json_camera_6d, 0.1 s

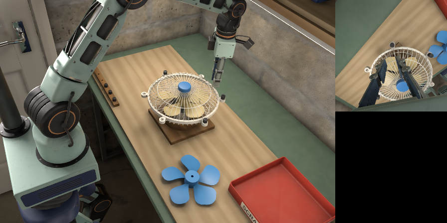R 176 -120 1112, -6 71 70, -3 70 -71, 29. Base. Camera 913, 5 -71 -70
{"arm": {"position": [0.176, -0.120, 1.112], "rotation": [0.998, 0.063, 0.016, -0.033, 0.703, -0.710], "gripper": 0.029}, "base": [0.000, 0.000, 0.000]}

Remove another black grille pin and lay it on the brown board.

{"arm": {"position": [0.210, -0.100, 1.114], "rotation": [0.998, 0.059, 0.011, -0.034, 0.703, -0.710], "gripper": 0.029}, "base": [0.000, 0.000, 0.000]}
